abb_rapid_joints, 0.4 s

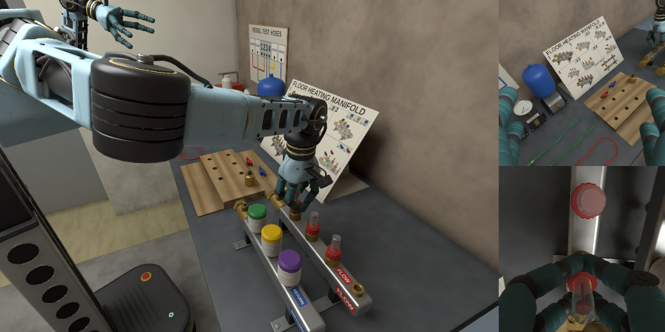R joints 43 85 -60 92 86 -74 -159, 405 -504 114, 0 0 -100, -97 26 0, 0, tips 19 -4 129, 19 6 130, -19 6 130, -19 -4 131. L joints 25 40 14 143 -94 89 -102, 398 155 449, 54 -72 -44, -84 -49 -24, 112, tips 19 66 131, 19 -66 131, -19 -66 131, -19 66 131. Torso joints 765. Base. Camera 24 -773 514, 56 63 -54, 73 -68 -4
T_ROB_R: MoveAbsJ [43.2,85.2,-60.0,91.6,86.1,-73.5,-158.9], vmax, fine, tool0;
T_ROB_R: g_MoveTo 0.0;
T_ROB_R: Set_thumb [19.4,-4.0,129.1];
T_ROB_R: Set_index [18.6,5.7,130.4];
T_ROB_R: Set_middle [-18.6,5.6,130.2];
T_ROB_R: Set_ring [-18.6,-4.4,130.7];
T_ROB_L: MoveAbsJ [25.1,39.7,14.5,142.6,-93.5,88.9,-102.4], vmax, fine, tool0;
T_ROB_L: g_MoveTo 111.7;
T_ROB_L: Set_thumb [18.6,66.1,131.0];
T_ROB_L: Set_index [18.6,-66.2,131.0];
T_ROB_L: Set_middle [-18.6,-66.2,131.0];
T_ROB_L: Set_ring [-18.6,66.1,131.0];
Set_torso [765.4];
Set_base [0.0,0.0,0.0];

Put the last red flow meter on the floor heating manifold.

T_ROB_R: MoveAbsJ [42.6,84.7,-60.4,91.0,85.8,-72.5,-159.0], vmax, fine, tool0;
T_ROB_R: Set_thumb [18.6,17.6,115.3];
T_ROB_R: Set_index [18.6,-28.4,104.0];
T_ROB_R: Set_middle [-18.6,-27.8,104.6];
T_ROB_R: Set_ring [-18.6,30.5,103.2];
T_ROB_L: MoveAbsJ [25.2,39.8,14.3,142.6,-93.6,88.8,-102.4], vmax, fine, tool0;
